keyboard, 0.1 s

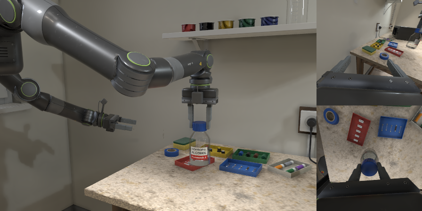R 133 218 922, 0 100 0, 93 1 -37, 46. L -129 299 1283, 98 18 -7, -7 0 -100, 110. Camera 1122, 0 16 99, 100 2 0

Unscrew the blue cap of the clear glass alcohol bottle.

R> d8 f1 s22 e4 x10
